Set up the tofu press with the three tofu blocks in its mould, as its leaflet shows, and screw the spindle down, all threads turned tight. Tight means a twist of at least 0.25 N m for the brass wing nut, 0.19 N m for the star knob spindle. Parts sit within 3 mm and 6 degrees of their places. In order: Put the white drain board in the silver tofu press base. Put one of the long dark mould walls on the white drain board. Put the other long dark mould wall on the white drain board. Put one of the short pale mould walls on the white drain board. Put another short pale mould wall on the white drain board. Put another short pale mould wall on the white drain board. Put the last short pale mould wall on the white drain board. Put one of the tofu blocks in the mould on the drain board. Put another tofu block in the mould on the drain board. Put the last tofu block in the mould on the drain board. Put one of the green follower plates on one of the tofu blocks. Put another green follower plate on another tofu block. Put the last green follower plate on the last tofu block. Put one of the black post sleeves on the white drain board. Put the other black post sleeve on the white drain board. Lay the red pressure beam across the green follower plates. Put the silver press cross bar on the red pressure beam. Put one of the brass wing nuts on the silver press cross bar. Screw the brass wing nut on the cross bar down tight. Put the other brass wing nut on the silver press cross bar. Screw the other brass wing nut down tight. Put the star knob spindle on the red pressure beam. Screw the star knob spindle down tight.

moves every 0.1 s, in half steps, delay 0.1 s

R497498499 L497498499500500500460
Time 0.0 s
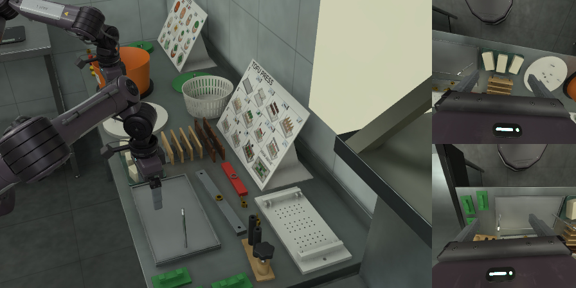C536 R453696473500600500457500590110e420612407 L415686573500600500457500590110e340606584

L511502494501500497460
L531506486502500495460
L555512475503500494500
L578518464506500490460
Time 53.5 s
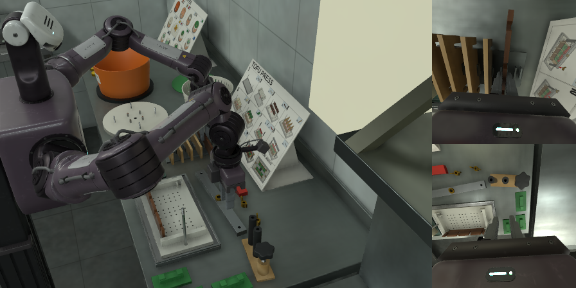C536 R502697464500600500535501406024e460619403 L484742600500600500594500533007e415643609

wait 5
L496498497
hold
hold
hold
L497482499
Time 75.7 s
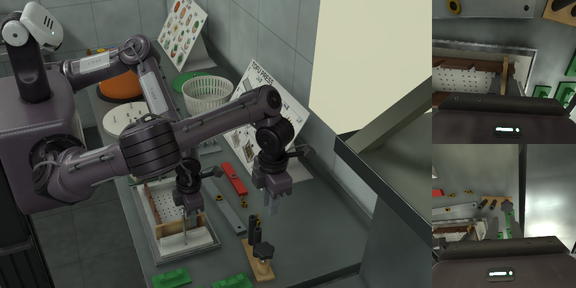C536 R528697458500600500535501406024e467618415 L477738489500600500535500406019e442634548

hold
hold
hold
hold
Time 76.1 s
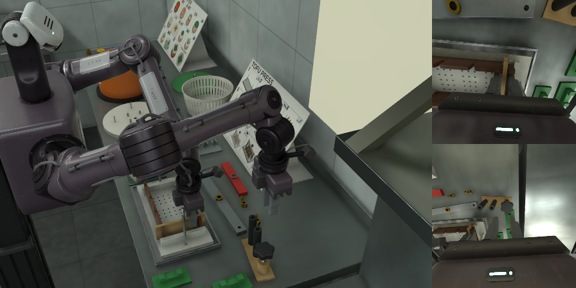C536 R528697458500600500535501406024e467618415 L477738489500600500535500406019e442634548

hold
hold
L496498502
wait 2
L498488501
L498470501
L495454503
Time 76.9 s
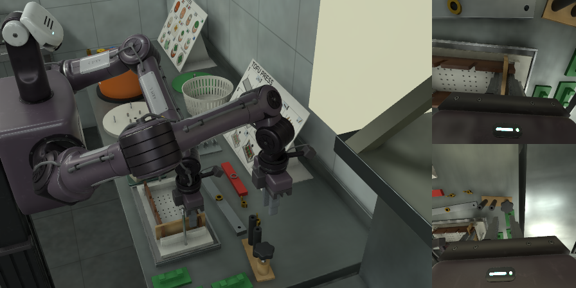C536 R528697458500600500535501406024e467618415 L477736489500600500535500406019e442633548

L495442507500498500504
L496446527498490501500
L495462553500478500500e487478548
L492480582500466500500e486486567
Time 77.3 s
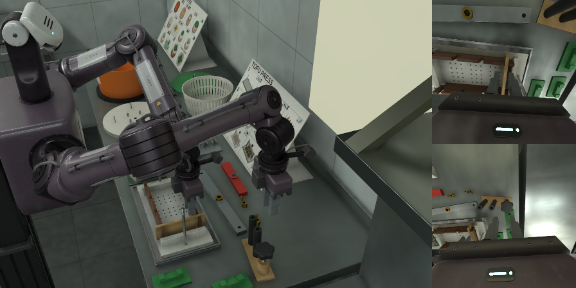C536 R528697458500600501535501406024e467618415 L477725493500600499540499408024e439627555

L488496604500458500500e483496586
L487504614500452500500
L488506616501452502500
L488506616501452502500
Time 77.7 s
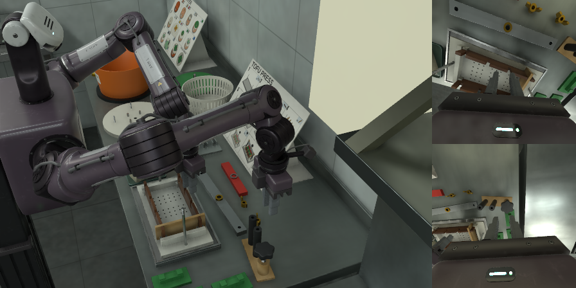C536 R528697458500600500535501406024e467618415 L475725516500600499568499427023e434627576

L487506614500452500500
L487504614500452500500e455508577
L488504616500452500500e451506570
L488504616500452500500e448510567
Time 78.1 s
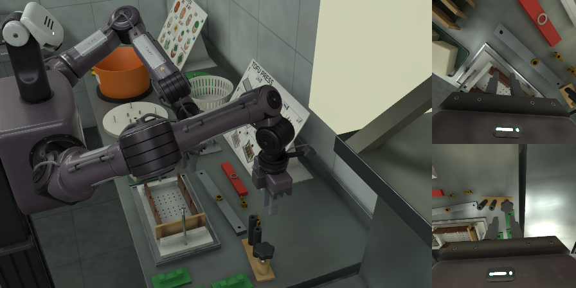C536 R528697458500600500535501406024e467618415 L473726542500600499590500456023e423629595

L488506616500452500500e448516560
L488506616503450501500e449514553
L490504615503450501500e451514545
L490504615500452500500e451516540
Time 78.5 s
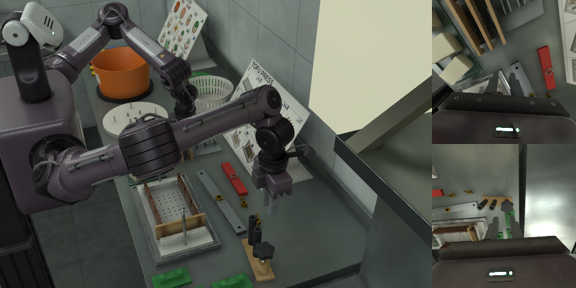C536 R528696458500600500535501406024e467618415 L471727567500600500600500493023e411632608

L489504613500454500500e453516535
L488504600500458500500e462516527
L490502578502466499500e476512518
L494502549502480499500e490506507
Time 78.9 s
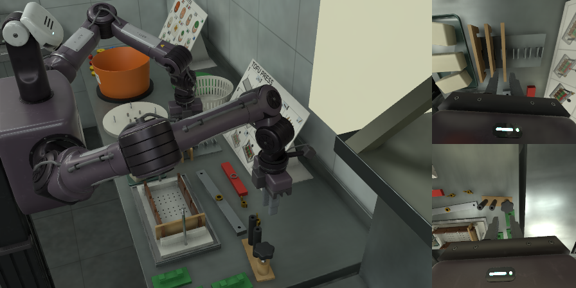C536 R528696458500600500535500406024e467618415 L469729591500600499596500527023e401635615

L496500518
hold
L499498498
hold
